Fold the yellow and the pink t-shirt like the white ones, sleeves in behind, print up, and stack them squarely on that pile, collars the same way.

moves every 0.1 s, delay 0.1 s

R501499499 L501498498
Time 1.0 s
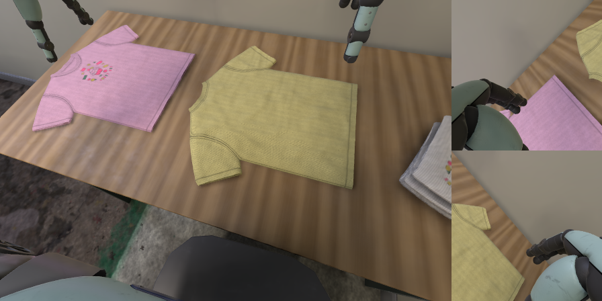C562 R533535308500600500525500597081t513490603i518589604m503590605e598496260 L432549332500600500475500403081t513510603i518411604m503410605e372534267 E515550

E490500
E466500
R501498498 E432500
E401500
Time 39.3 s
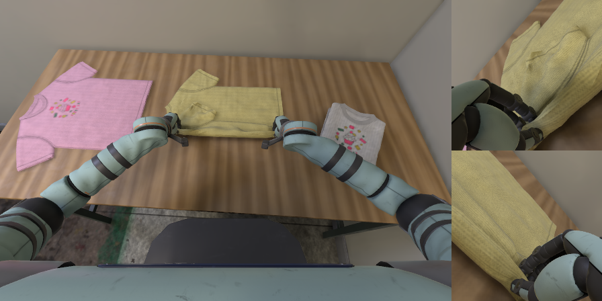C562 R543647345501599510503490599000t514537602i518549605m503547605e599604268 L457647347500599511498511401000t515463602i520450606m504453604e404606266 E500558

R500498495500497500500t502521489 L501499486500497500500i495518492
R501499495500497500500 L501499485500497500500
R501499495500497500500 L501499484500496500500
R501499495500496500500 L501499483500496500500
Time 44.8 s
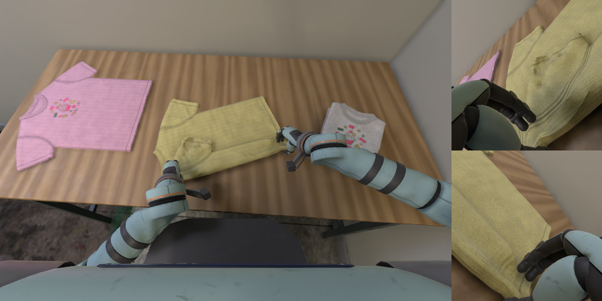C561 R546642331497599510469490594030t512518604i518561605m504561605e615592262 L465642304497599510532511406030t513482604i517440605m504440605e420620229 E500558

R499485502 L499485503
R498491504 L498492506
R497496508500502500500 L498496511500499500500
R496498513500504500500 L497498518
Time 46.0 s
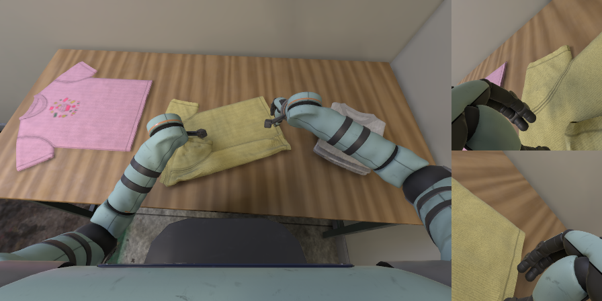C562 R541637356498600505497495600030t512518604i518561605m504561605e600595279 L460637340497600505540506409030t513482604i517439605m504440605e429619256 E500558

R492498531499513499500 L493498548499496499500e503482541
R492498531499512499500 L493497546500497499500
R492498529500511500500 L493498543500497499500
R494498525500511500500 L494498539500497499500
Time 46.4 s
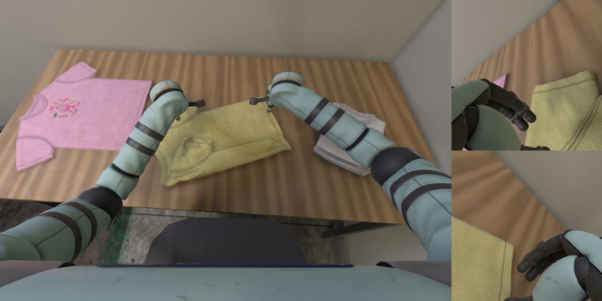C562 R537637369500600503516497599030t512518604i518561605m504561605e587594289 L457637361499600502545503411030t513482604i517439605m504440605e431612274 E500558

R495498522500510500500 L494497534500498500500
R495498518500507500500 L494497527500498500500
R496498514500506500500 L495499520
R497500510500505499500 L496501514501499500500
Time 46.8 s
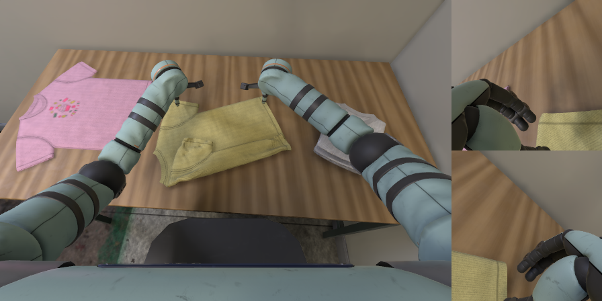C562 R535637378500600502527498596030t512518604i518561605m504561605e576592296 L455637374499600501548501412030t513482604i517439605m504440605e433604286 E500558

R497503507501503499500 L497503510
R497506506501503500500 L497507508
R498509505500503500500 L497510507501499501500
R498511505500502500500 L497512506
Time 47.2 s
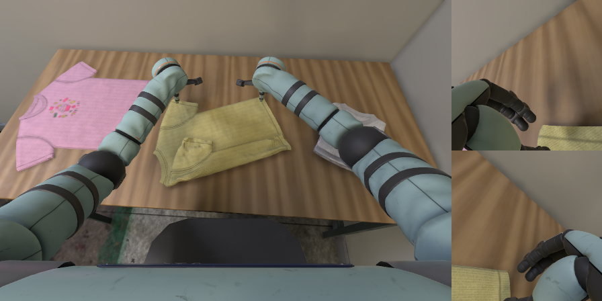C562 R534640383501600502534498594030t512518604i518561605m504561605e570590298 L453640380499600501549502413030t513482604i517439605m504440605e434600290 E500558

R498510504501502500500 L498511505
R499507502 L498508503
R500504500500501500500 L499505501
R500501499 L500502499
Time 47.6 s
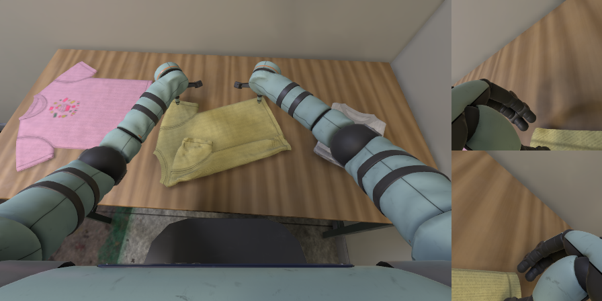C562 R533644385501600502536498593030t512518604i518561605m504561605e566589299 L453645382498600502550502413030t513482604i517439605m504440605e435598292 E500558

R500499499
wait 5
L501498499
hold
hold
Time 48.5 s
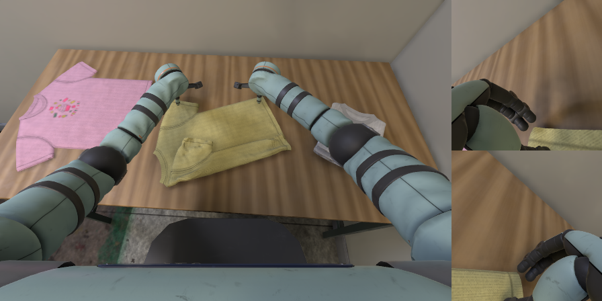C562 R533645385501600502537498593030t512518604i518561605m504561605e565589300 L453645382498600502550502413030t513482604i517439605m504440605e435598292 E500558

hold
R500500499 L500499498
R500502499 L500501498
R499504498 L501503497
R499505498 L501504497
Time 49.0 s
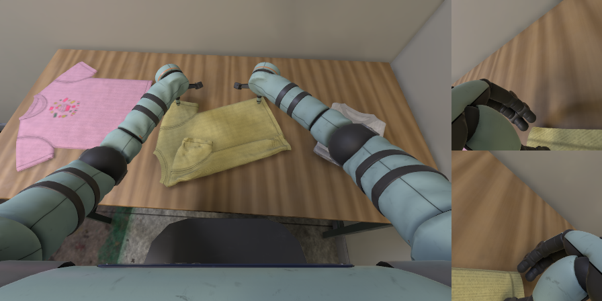C562 R533646385501600502537498593030t512518604i518561605m504561605e565589300 L453646382498600502550502413030t513482604i517439605m504440605e435598292 E500558

R500504499 L501504497
R500502499 L501502498
R500500499 L500500498
hold
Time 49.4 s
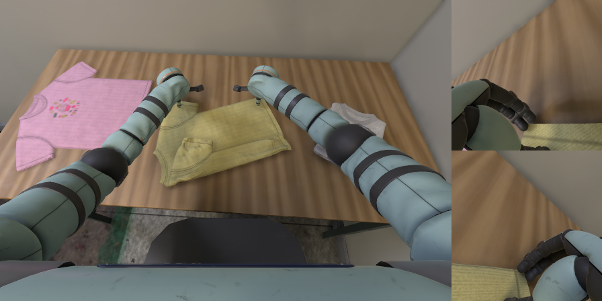C562 R533648385501600502537498593030t512518604i518561605m504561605e563589299 L453648381498600502550502413030t513482604i517439605m504440605e436599291 E500558

hold
hold
R501499498 L500499499
L500500499
R500500499
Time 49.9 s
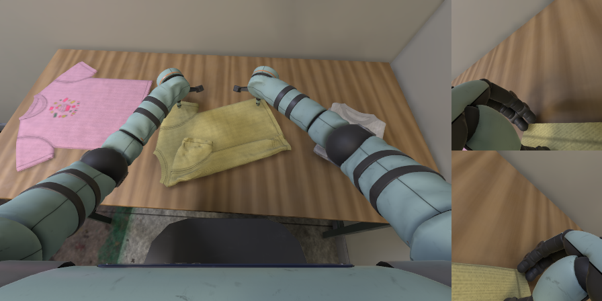C562 R533648385501600502537498593030t512518604i518561605m504560605e563589299 L453648381498600502550502413030t513482604i517439605m504440605e435599291 E500558

hold
Rt501501500 L500500499
hold
R500500499
R500501499 L500500499
hold
